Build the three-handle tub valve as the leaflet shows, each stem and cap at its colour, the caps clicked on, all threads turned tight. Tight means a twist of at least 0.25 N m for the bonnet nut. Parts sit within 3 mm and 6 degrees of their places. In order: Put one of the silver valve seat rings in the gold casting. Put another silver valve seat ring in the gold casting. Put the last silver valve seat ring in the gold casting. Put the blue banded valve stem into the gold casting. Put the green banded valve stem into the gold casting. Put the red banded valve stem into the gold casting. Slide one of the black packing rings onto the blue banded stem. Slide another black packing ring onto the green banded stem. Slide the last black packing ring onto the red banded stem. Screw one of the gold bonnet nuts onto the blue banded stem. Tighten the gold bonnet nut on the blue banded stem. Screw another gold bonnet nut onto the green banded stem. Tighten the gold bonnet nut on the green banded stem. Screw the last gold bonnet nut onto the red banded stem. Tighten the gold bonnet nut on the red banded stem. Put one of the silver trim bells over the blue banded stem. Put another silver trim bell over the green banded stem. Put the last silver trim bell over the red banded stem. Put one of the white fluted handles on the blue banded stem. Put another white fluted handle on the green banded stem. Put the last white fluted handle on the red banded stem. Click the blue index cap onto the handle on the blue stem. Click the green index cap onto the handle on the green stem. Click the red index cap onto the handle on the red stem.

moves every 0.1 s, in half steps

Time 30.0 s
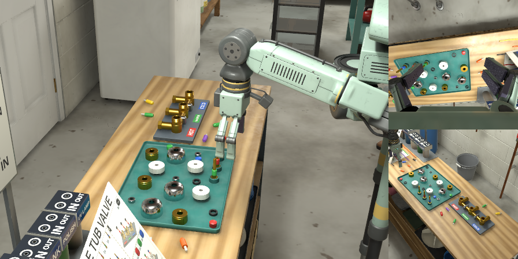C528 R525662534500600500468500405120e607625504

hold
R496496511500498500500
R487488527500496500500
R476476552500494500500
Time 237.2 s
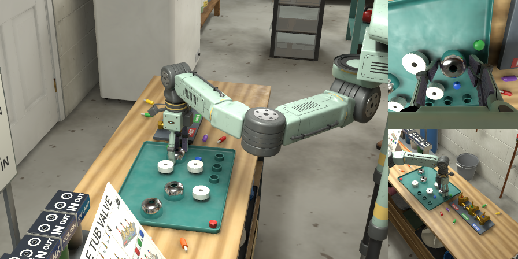C528 R489709603500600500531500595066e542651530

hold
R500500500
hold
hold
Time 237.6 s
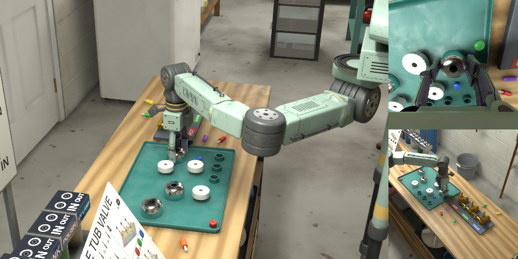C528 R489709603500600500531500595056e542651530

hold
hold
hold
R500480500
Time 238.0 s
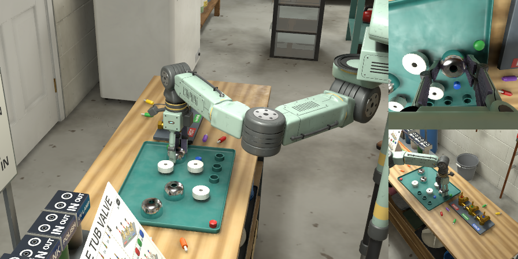C528 R489708603500600500531500595056e542651530

R500456500
R500426500
R500406500e502450508
R500394500e502444510
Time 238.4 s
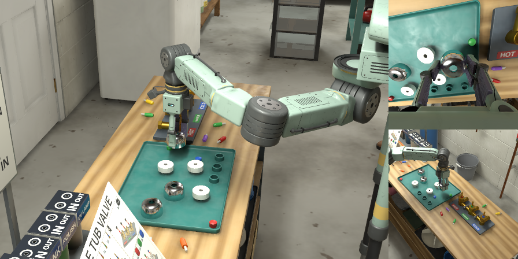C528 R489692603500600500531500595056e542644531

R500396502e501446514
R499400506e499450516
R501412516e495454524
R504442540e484466534
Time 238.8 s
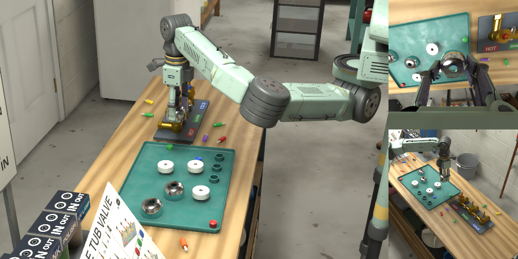C528 R489674605500600500531500595056e542634534

R506474568e475476546
R508496590e463488560
R510504602e461494567
R512504608e462494573
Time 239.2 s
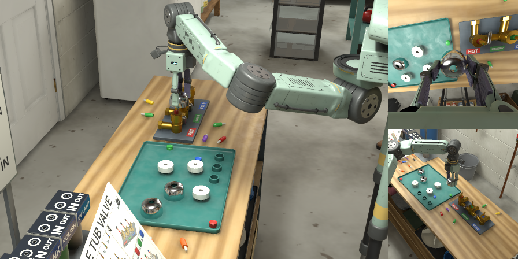C528 R491671625500600499531501595056e535630546

R512504608e465492579
R512504610e468494582
R510504608e472494585
R510502610e476496591
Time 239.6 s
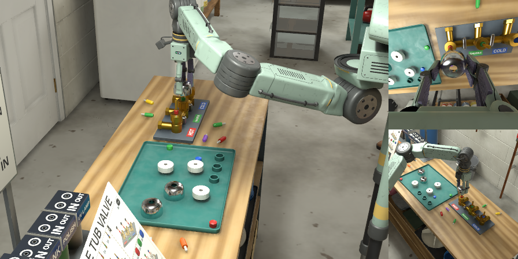C528 R493672648500600499531501595056e528629564

R512502608e480498592
R512502608e485500595
R510504610e489502598
R510504608e497500596
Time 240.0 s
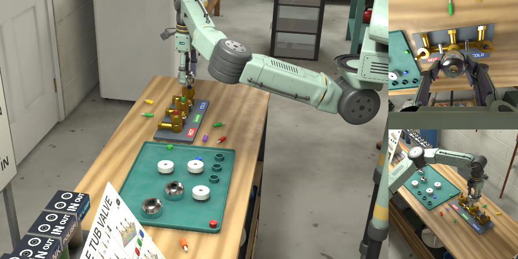C528 R496673671501600499531501595056e524629585

R511502606e502502600
R510502598e507504595
R508504590e511506585
R507508564e508506562
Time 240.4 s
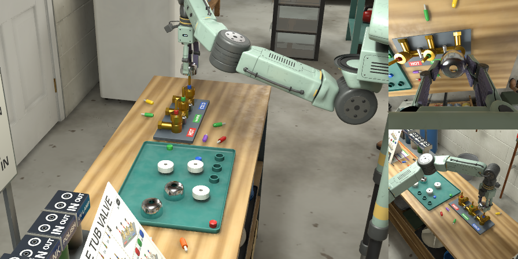C528 R498674691501600499531501595056e526629605

R503512536e505506534
R498508513
hold
hold
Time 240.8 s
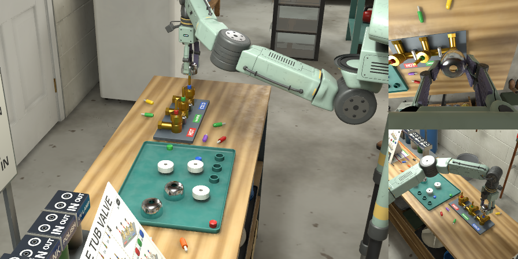C528 R498675694500600500531500595056e526630610

hold
R500500500
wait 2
R500516500
R502534500
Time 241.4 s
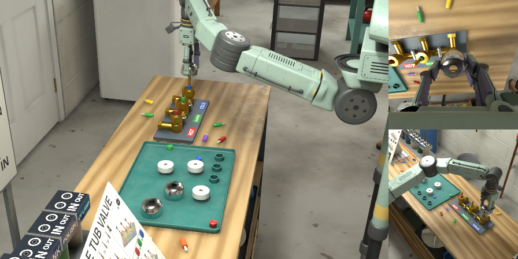C528 R498676694500600500531500595056e526631610

R502550500
R502554500
R500554500e493522493
R500554500e494520491
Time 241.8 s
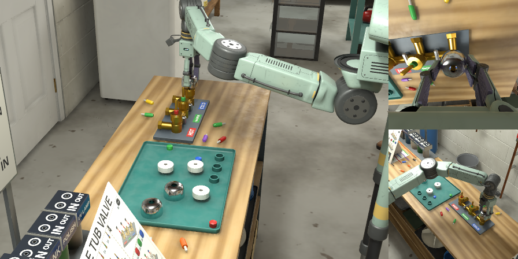C528 R498688694500600500531500595056e524636608

R500546500
R500540500
R500530500
R500520500
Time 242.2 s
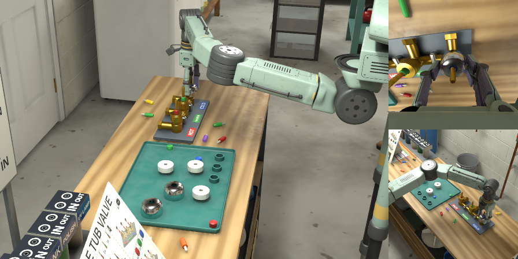C528 R498696694500600500531500595056e523640607

R500510500
R500504500
hold
hold
R500500500500500500513
